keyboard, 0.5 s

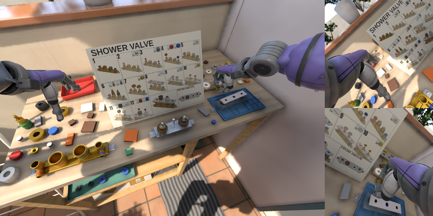R 238 396 419, 0 100 -1, -27 1 96, 8, tips 18 30 107, 18 62 108, 7 45 64, -10 43 57. L -285 310 271, 0 100 0, 0 0 -100, 96, tips 15 12 123, 21 -106 124, 4 -106 125, -13 -107 122. Base. Head 0 52. Camera 488, 0 78 62, 100 0 0

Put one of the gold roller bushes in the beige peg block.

R> d34 f15 w102 e2 x8 index 0 -1 0
